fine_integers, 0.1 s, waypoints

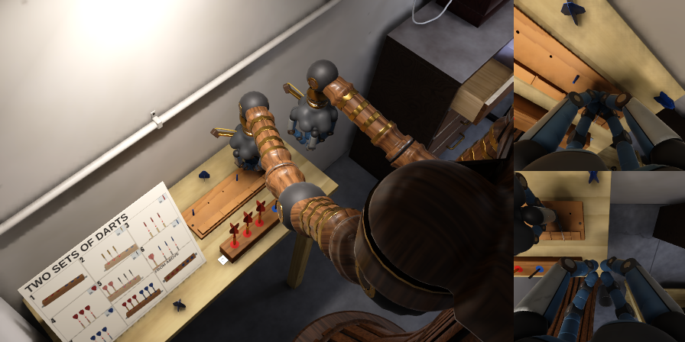R 581 -230 147, 1 0 -100, -70 -71 -1, 14, tips 0 -16 178, 16 0 179, 0 17 179, -16 0 179. L 683 -87 50, 1 0 -100, 100 -8 1, 0, tips 0 8 179, 9 0 180, 0 -11 180, -9 0 179. Base. Camera 46 575 1431, 37 -40 -84, -70 -71 3
58116,-22954,14693,-29036,11932,-166,1358,0,-1641,17844,1594,-1,17894,4,1678,17915,-1648,-14,17914,68295,-8739,4960,23096,21235,51,0,0,802,17930,930,11,17963,-16,-1075,17962,-946,6,17859,0,0,0

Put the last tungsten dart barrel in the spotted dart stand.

58082,-22972,14700,-29138,11899,-164,2019,0,-2041,17944,1994,-1,17894,4,1978,17915,-2048,-14,17914,68259,-8722,5734,23096,21234,47,0,0,9,17513,-201,5,17347,-11,116,17264,87,-4,17231,27,-17,-4
